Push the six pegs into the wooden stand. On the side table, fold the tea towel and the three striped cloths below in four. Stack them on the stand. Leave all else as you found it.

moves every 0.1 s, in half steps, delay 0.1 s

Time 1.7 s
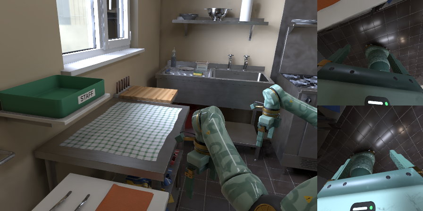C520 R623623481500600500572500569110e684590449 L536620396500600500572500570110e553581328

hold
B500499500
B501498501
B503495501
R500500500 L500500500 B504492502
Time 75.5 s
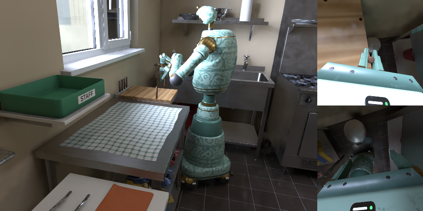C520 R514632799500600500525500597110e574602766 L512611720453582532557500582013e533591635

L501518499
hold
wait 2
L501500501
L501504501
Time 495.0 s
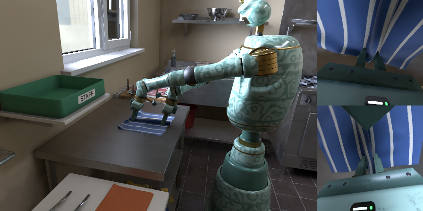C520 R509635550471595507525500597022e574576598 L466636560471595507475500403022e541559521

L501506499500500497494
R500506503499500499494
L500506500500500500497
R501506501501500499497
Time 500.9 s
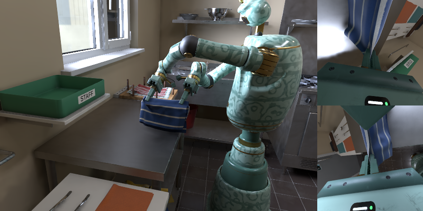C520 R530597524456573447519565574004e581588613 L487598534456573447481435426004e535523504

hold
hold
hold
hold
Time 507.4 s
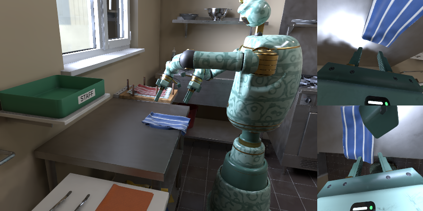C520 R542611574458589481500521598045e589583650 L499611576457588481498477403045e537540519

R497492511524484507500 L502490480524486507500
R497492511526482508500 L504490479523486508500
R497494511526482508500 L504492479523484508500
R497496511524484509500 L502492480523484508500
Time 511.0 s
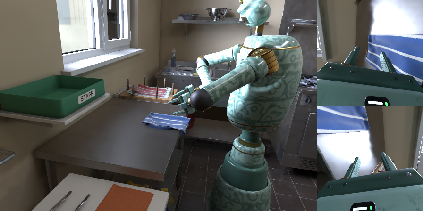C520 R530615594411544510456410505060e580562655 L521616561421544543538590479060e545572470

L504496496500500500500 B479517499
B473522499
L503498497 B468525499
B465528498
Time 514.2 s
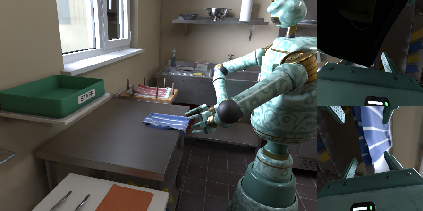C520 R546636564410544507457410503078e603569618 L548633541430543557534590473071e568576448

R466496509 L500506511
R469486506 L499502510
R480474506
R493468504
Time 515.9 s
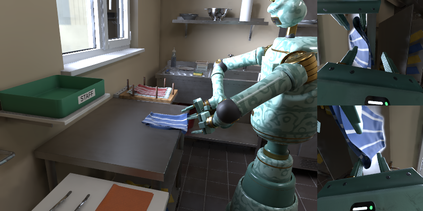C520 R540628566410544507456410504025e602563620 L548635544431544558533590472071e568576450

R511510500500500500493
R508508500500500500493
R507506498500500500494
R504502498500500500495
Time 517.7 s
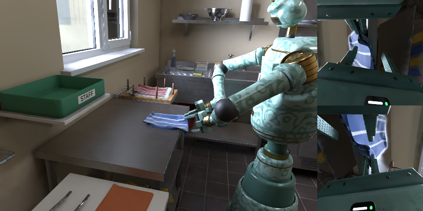C520 R542630566410544507456410503007e603566620 L545636550431544558533590472071e567577456

L475492520e489486523
L479484516
L483474509500500500497
L487466502
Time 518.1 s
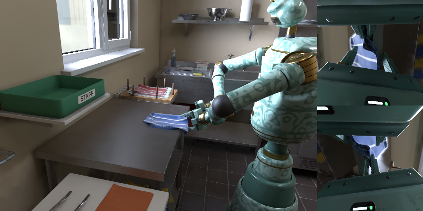C520 R542630566410544507456410503007e603566620 L539635555431544558533590472071e565575460

L491468492500498500494
L492476479500490500500
L488484469500480500493
L488492463500478500500
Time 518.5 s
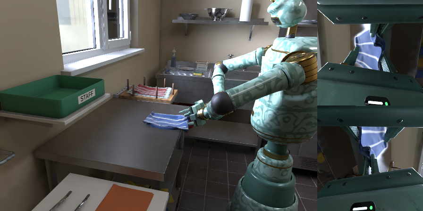C520 R542630566410544507456410503007e603566620 L537628553430544556534590473062e564572458

L486496462499478501494e507510490
L489496465499480501500e507508493
L491496469500482500496e508512491
L494500475500484500500e507512493
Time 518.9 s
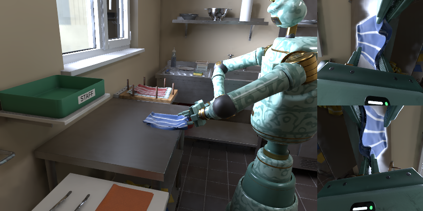C520 R542630566410544507456410503007e603566620 L534627545422544544538590478049e565574455

L495500482500488500500
hold
hold
hold
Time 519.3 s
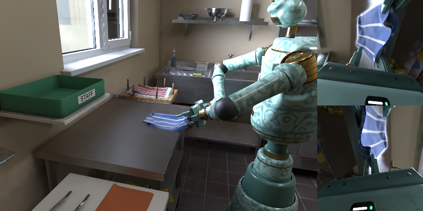C520 R542630566410544507456410503007e603566620 L533627541418544537540590482045e566575454

L501502499500500500492
L504506498500500500477
L506508497
L504510498500500500486
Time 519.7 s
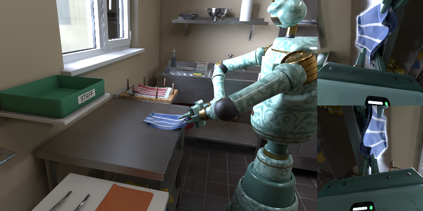C520 R542630566410544507456410503007e603566620 L533627541418544537540590482023e567576454

L504512498
L506512500500500500495
L504508498
L504504498
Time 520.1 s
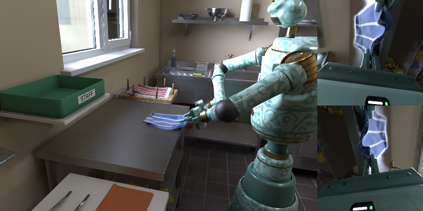C520 R542630566410544507456410503007e603566620 L534630541418544537540590482005e568577455

hold
hold
L500500500
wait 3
R497484503 L497484500
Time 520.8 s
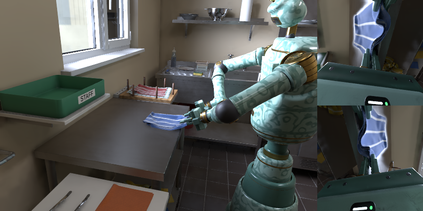C520 R542630566410544507456410503007e603566620 L534631541418544537540590482005e568578455

R493466504e493472510 L493468499
R487450507500500497500 L486452497
R482440510 L480442500499500499500e483464492
R476436510 L477438503e482458496
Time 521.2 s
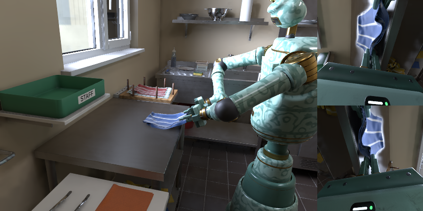C520 R540624567411544507456410503007e602561622 L533625541418544537540590482005e566575453

R473436508500500497500 L473438505499500499500e482460496
R469440506 L470440505e483462498
R465440508 L466440506500500497500
R461440509 L465442508
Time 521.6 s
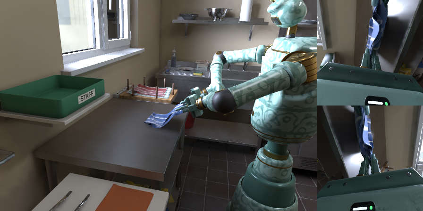C520 R535610568411546507454411503007e601550625 L527612541419545537541589481005e562566452

R461444509 L463444509
R459446508e496452499 L461446509
R459444508501500499500 L459446508
R459444508 L459446508499500499500
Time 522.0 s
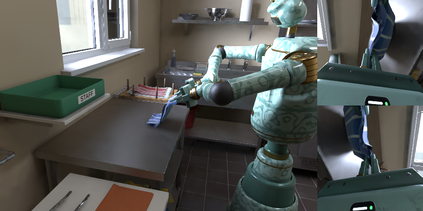C520 R526598571411546507454411504007e601540626 L518600544419546537542589481005e560558452

R458446509499500499500 L459446508
R455448509499500499500 L458448509e490458510
R455448509 L458448509501500499500
R455448509 L456448508
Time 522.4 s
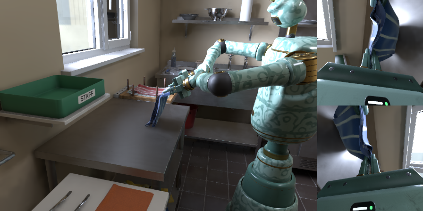C520 R516587573412547507453412504007e600532625 L509588545420547536543588480005e558550454

R455448509 L456450508
R455448509 L455450509499500499500
R455450509500500497500e492468479 L455450509
R454450511e494464478 L456448508
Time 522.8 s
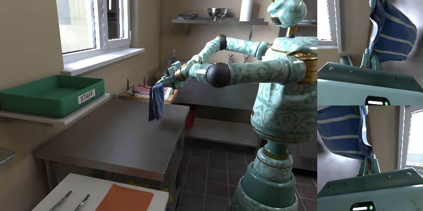C520 R506576575412547507453412504007e599526622 L499578548420548536544588480005e556543457

R454448508 L456448508
R455448509 L456448508
R456448508 L456448508
R455448509500500500500 L455448509501500499500
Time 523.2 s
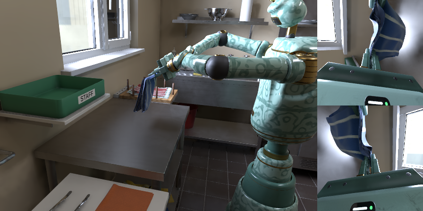C520 R495565577413549507451413504007e598519617 L489567550420548536544587480005e556537461

R455448507 L455448509
R455448507 L456448508499500499500
R456448508500500500500 L458448507
R461454509 L462454508
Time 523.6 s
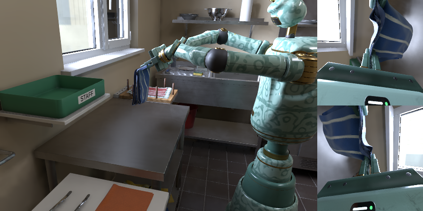C520 R485554579413549507451413504007e595517610 L478556552421550536545587480005e556531468

R466460506500500500500 L466458506
R473468505 L473466505
R480476503500500500500 L480476503500500500500
R492488503 L490486502
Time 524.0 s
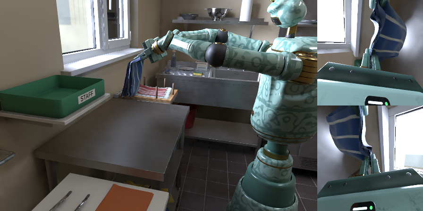C520 R477545580413550506450413504007e592517603 L470547553421550535545587479005e558528476

hold
hold
hold
R500498500
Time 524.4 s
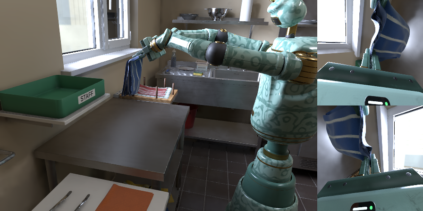C520 R476544581414550506450413504007e592518602 L469546554421550536546587480005e558527478

hold
R501498499
hold
hold
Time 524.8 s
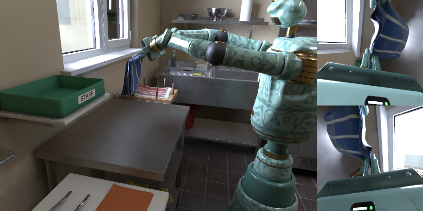C520 R476544581414550506450413504007e592518601 L469546553421550536546587480005e558527478

hold
hold
hold
L503498500 B500499500
B502495500
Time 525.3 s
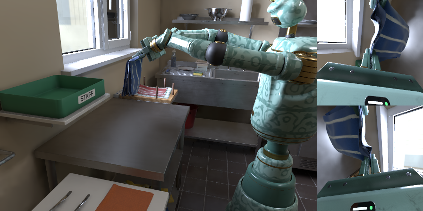C520 R476544581414550506450413504007e592518601 L469546553421550535546587480005e558527478

B504490500
B506485500
B508479500
B510474500
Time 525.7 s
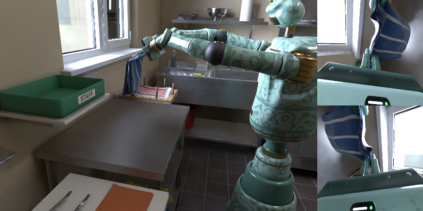C520 R475544585414550507450413504007e591518606 L469546558421550536546587480005e557527482

B512470500
B514465500
B516460500
B517457500
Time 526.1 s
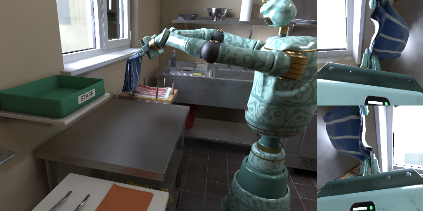C520 R474544596413550507450413504007e590518620 L467546569421550536545587480005e556527496

B518454500
B519451500
B520448501
B521447500
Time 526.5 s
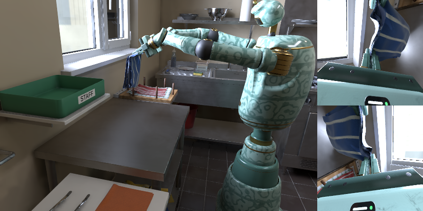C520 R471544620413550507450413504007e587518641 L464546593421550536546587480005e553527517

B522446500
B522444500
B522444500
B522445500
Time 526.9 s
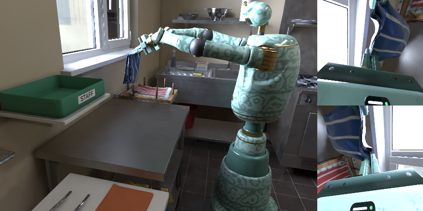C520 R468544645414550506450413504007e584518666 L461546618421550535546587480005e550527543

B521445500
B521446500
B521448500
B520450500
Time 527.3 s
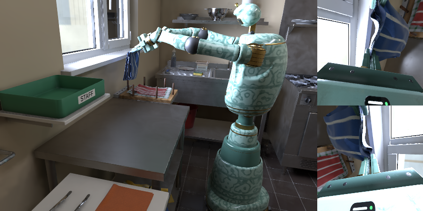C520 R465544671414550506450413504007e581518692 L458546644421550535546587480005e547527568

B518453501
B517456500
B516460500
B514464500
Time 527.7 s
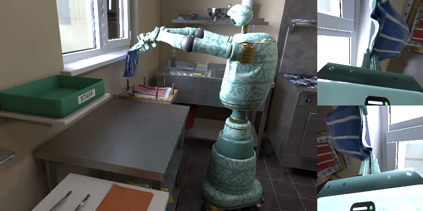C520 R462544693413550506450413504007e578518714 L455546666421550535546587480005e544527591

B512468500
B511473500
B509478500
B507483500
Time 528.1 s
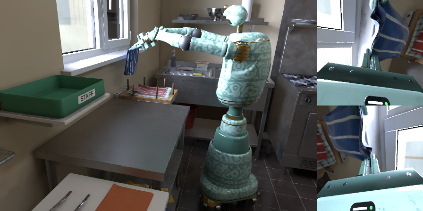C520 R461544707414550506450413504007e576518729 L454546680421550535546587479005e542527606

B504488500
B502494500
hold
hold
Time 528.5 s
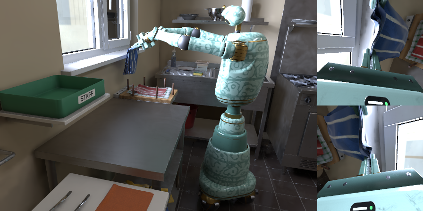C520 R460544714413550506450413504007e575518735 L453546687421550535546587479005e542527611

hold
hold
hold
hold
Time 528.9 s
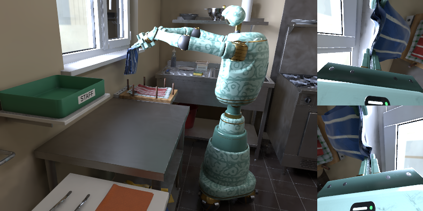C520 R460544714414550506450413504007e575518735 L453546687421550535546587480005e542527611

hold
hold
hold
hold
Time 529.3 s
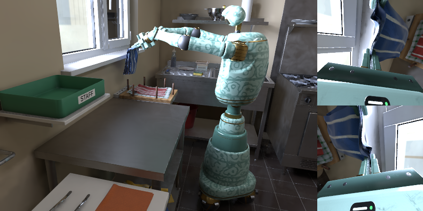C520 R460544714413550506450413504007e575518735 L453546687421550535546587480005e542527611

R503512500 L503512500
R506526500 L504528501
R506540500 L504544501
R506550500 L506554500
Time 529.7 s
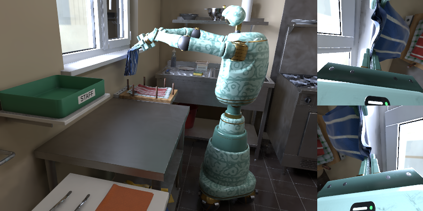C520 R460547714414550506450413504007e575519736 L453549687421550535546587480005e542529611

R506556500 L504558498
R506556500 L504558498
R506556500 L506558500
R506556500 L506558500
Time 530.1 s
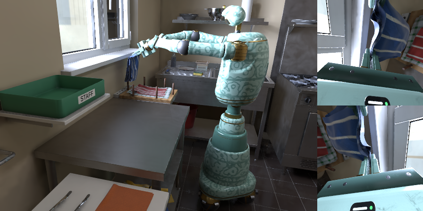C520 R461559714413550506450413504007e575523738 L454561687421550535546587480005e541535609

R507558498e494524500 L504558498
R507558498e494520497 L506558497
R513556495e497522503 L513556495
R520552494 L520554494
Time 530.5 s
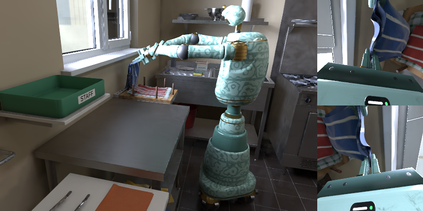C520 R462571714413550506450413504007e574529738 L455574687421550536545587479005e541542608

R531548491 L528546491
R538542486 L537542488
R542540488500500497500 L539538485499500499500
R544538486 L541538486e501514470
